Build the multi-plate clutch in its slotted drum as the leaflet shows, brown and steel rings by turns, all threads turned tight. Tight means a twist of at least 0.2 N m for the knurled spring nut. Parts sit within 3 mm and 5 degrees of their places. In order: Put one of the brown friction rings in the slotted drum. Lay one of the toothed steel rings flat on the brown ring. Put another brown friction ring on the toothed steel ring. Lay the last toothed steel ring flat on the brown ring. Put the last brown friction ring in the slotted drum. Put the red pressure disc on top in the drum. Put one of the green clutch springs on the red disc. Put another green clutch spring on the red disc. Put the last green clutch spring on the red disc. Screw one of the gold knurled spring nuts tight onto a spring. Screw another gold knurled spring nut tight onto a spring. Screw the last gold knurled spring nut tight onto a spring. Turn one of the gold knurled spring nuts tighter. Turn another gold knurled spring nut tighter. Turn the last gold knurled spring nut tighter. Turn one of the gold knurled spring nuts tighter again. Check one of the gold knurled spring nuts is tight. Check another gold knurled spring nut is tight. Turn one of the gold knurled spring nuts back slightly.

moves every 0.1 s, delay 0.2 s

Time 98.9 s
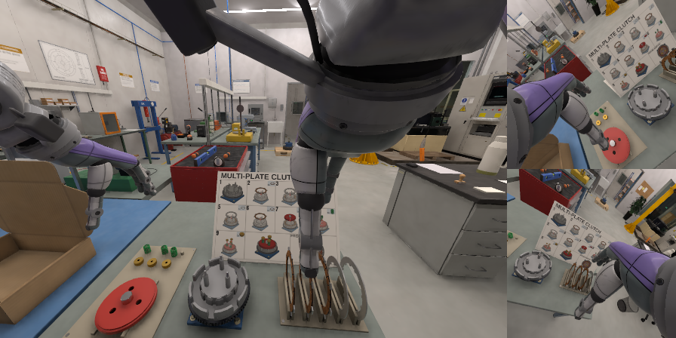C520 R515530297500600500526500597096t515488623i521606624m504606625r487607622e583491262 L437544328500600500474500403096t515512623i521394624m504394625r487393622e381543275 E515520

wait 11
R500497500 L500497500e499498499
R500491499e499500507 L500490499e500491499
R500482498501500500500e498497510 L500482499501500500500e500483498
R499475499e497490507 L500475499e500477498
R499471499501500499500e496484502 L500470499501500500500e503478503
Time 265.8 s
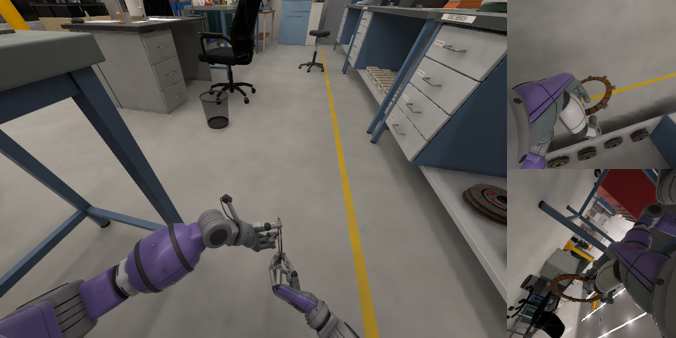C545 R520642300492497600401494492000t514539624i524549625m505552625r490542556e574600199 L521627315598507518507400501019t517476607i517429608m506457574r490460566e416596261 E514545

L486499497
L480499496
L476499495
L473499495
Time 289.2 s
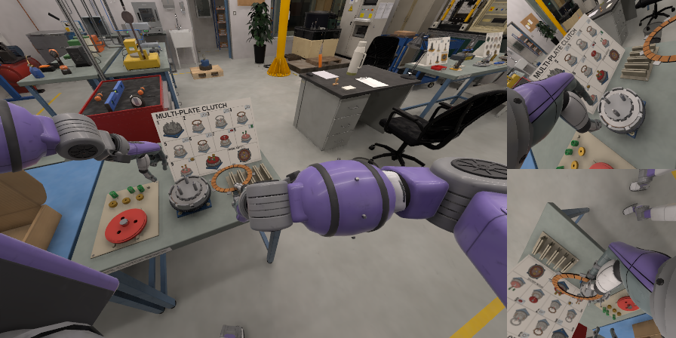C545 R489596331454524585511597479000t512538624i522549625m503552625r490543556e578552288 L425597349500600500472500404022t515479625i515428625m506457574r490460566e381514272 E514545

Ri496490496m501485491 B531505565
B529505560
Rt504531484i497488495 B526504554
B523503547
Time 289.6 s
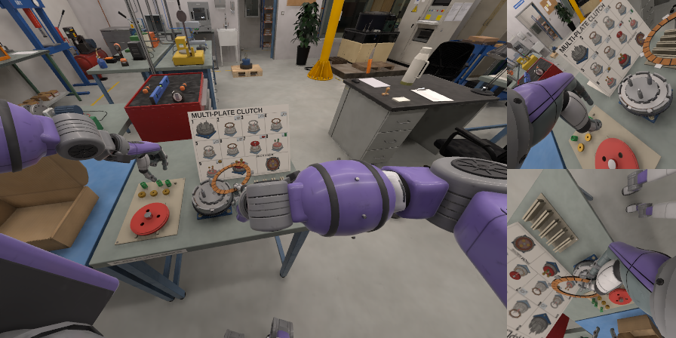C545 R489596330454524585511597478000t509539623i522549625m507553625r490543556e578552289 L425597349500600500472500404022t515479625i515428625m506457574r490460566e381514272 E514545

Rt508531485 B519503539
B515502531
Rt510530486m495483490 B511502524
B507501516
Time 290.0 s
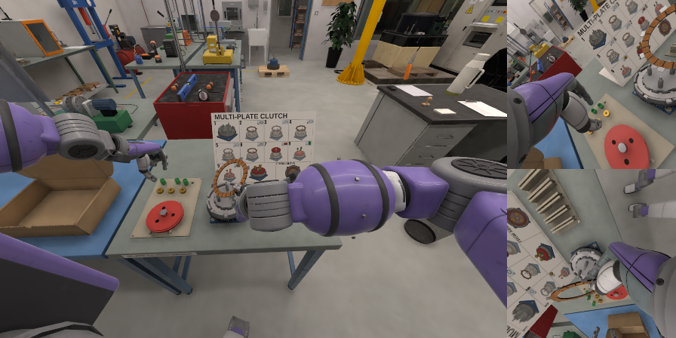C545 R489596330454524585511597478000t507541623i521547624m509554625r490543556e578552290 L425597349500600500472500404022t515479625i515428625m506457574r490460566e380514272 E514545

Rt511530485m495482489
hold
Rt512530485m496481489
L500500500
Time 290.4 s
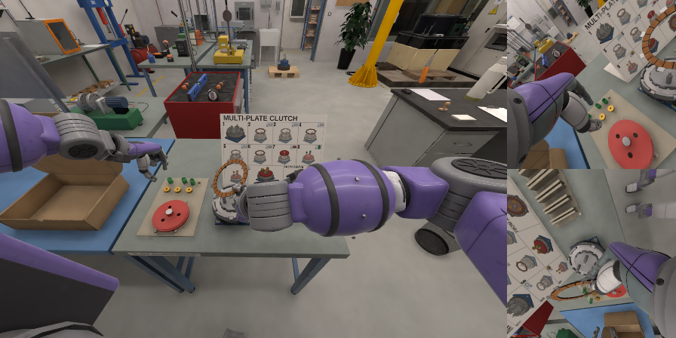C545 R489596330454524585511597479000t507540623i521547625m508554626r490543556e577552292 L425597349500600500472500404022t515479625i515428625m506457574r490460566e380514271 E514545

Rt513531485i499490496
hold
hold
Rt513531484m498481488
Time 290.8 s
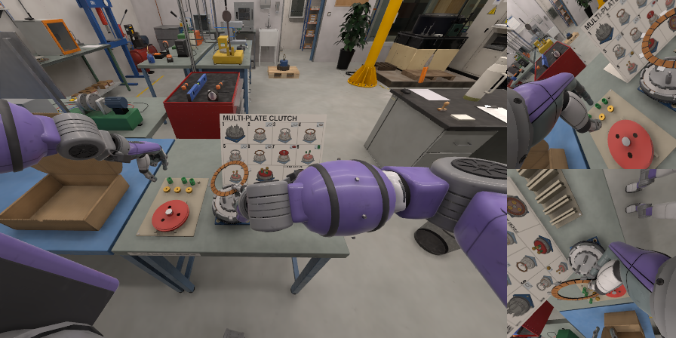C545 R489596331454524585511597479000t508540623i522548625m506554626r490543556e577552292 L425597349500600500472500404022t515479625i515428625m506457574r490460566e380514271 E514545

hold
hold
R499501500499501501500t514531484i498490496m497480488
R499502501497502503500
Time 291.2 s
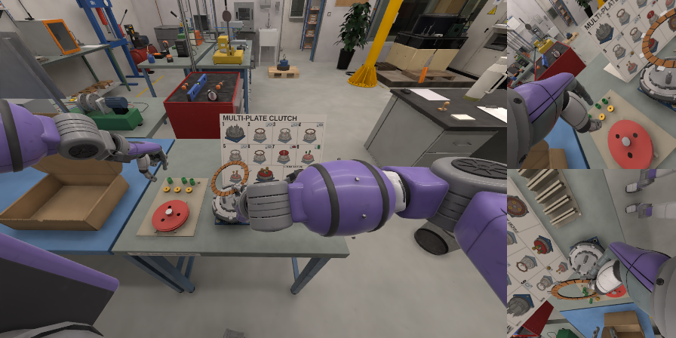C545 R489596331454524585511597479000t509540623i523548625m507554625r490543556e577552292 L425597349500600500472500404022t515479625i515428625m506457574r490460566e380514272 E514545

R498504502494503505500
R497506503492504507500t514532483i495492496m497480487
R496508503491505508500
R496510503489506509500t515532483i495491496
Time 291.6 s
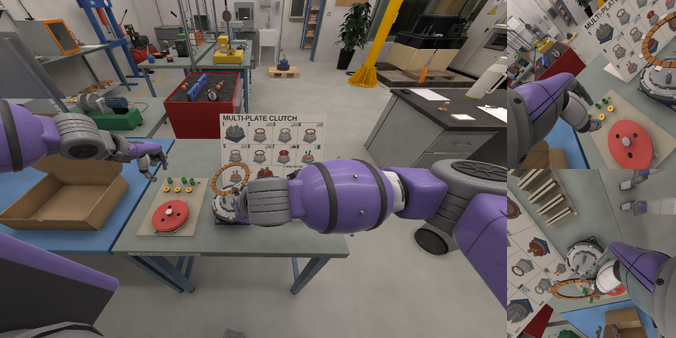C545 R489597331456527585506596473000t510540623i526547625m507554626r490543556e577553292 L425597349500600500472500404022t515479625i515428625m506457574r490460566e380514272 E514545

R497512502489506509500t516532483i497489495m498480488
R498514502490506509500
R499515502492505507500
R499515500494504505500
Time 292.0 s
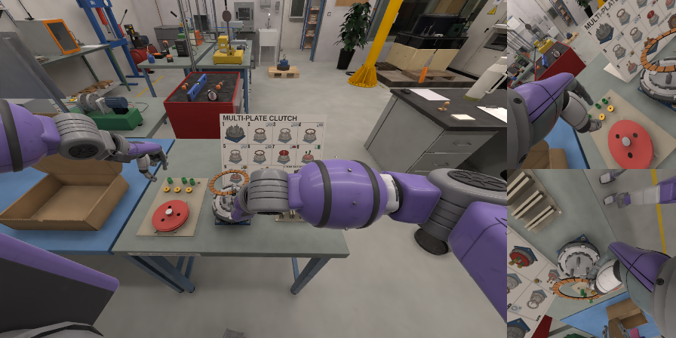C545 R487602332459534585491591459000t510540623i524549625m506553625r490543556e578557291 L425597349500600500472500404022t515479625i515428625m506457574r490460566e380514272 E514545

R499511500496502504500t514532483i494485494m499481488
R500506500
R501502500499500501500t513531483i494482492m499483489
Rt507531484i496479491m500487492
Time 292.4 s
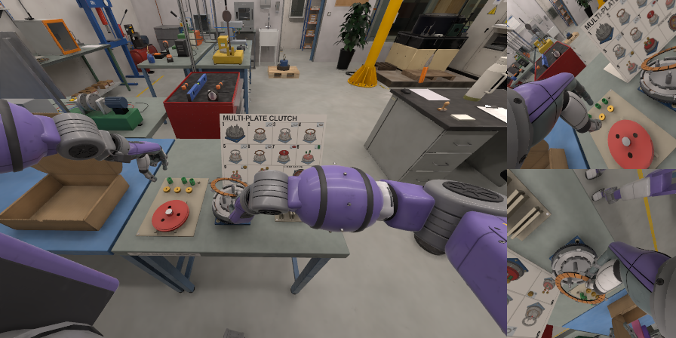C545 R487607333460538584482586452000t516540624i523553627m505552624r490543556e578561289 L425597349500600500472500404022t515479625i515428625m506457574r490460566e380514272 E514545

R500501500t500530484i495478490m500494496
Rt497530484m500496498
Rt496530484m500497499
hold
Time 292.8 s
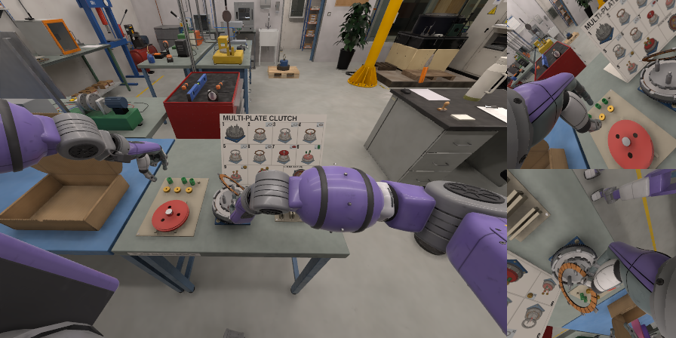C545 R487608333460538583482586452000t525541623i525554627m505545621r490543556e578562289 L425597349500600500472500404022t515479625i515428625m506457574r490460566e380514272 E514545

Rt496530484m500495497
Rt495529485m501495497
hold
hold
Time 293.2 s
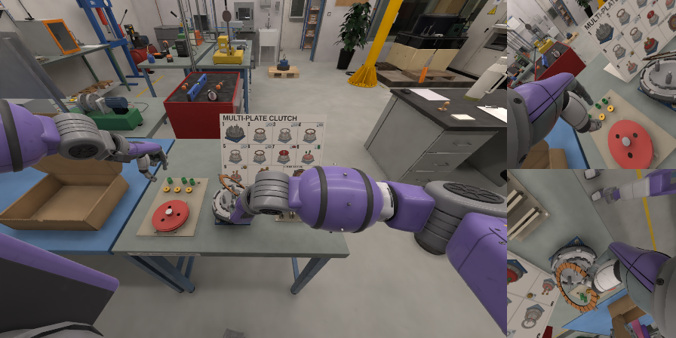C545 R487608333460538583482586452000t524541623i525554627m505546622r490543556e578562289 L425597349500600500472500404022t515479625i515428625m506457574r490460566e380514272 E514545

R500500500500500499500t493530485
R499500500501499498500
R499501500502498495500
R499502500504497493500t492530484i493478491
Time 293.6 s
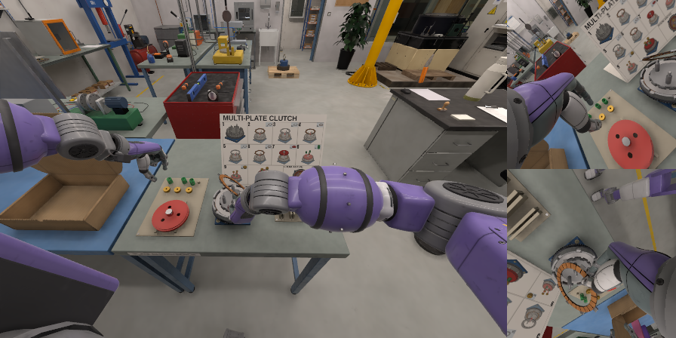C545 R487608333460539583483586452000t524540623i525554627m507546622r490543556e578562289 L425597349500600500472500404022t515479625i515428625m506457574r490460566e380514272 E514545

R499503500505496492500t491530484m498496498
R498503499505495491500
R498503499505495490500
R498503500505495490500t492530484i494481492m500492496
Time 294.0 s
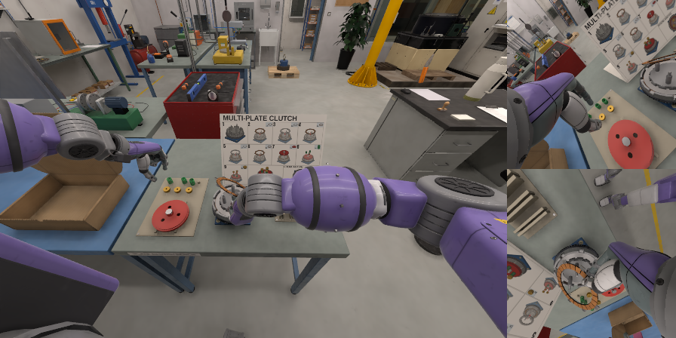C545 R487609333460538584494590456000t522540624i525553627m506548623r490543556e576560290 L425597349500600500472500404022t515479625i515428625m506457574r490460566e380514272 E514545

R498503500505495489500m501489494
R498503500505495490500
R499505499504496491500
R499506500503497493500
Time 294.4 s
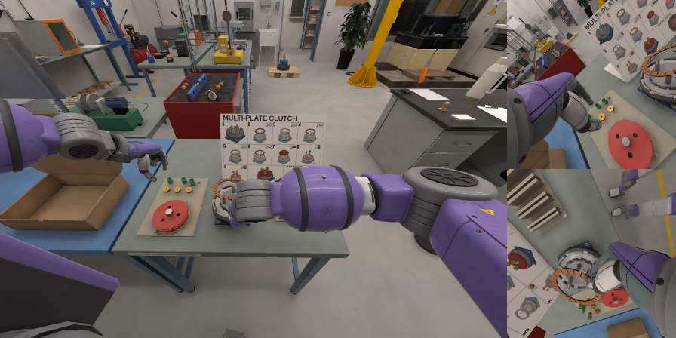C545 R486610332460538583511592463000t517540624i523552626m508552625r490543556e571558293 L425597349500600500472500404022t515479625i515428625m506457574r490460566e380514272 E514545

R499507500502498495500
R499508500
R500509499
R500508500t495529485m496487492
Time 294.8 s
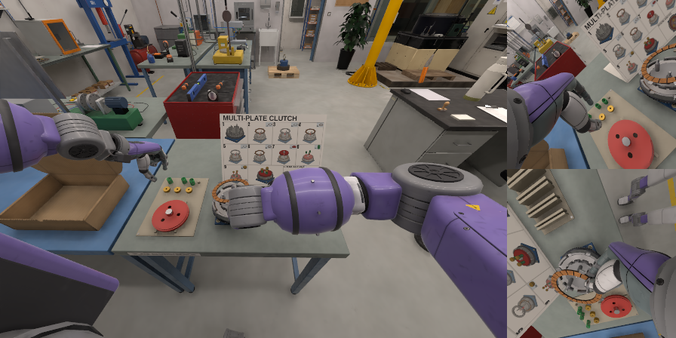C545 R485612332459538583520592467000t517540624i523552626m509552625r490543556e568557295 L425597349500600500472500404022t515479625i515428625m506457574r490460566e380514272 E514545

R500505500
R500504500
hold
hold
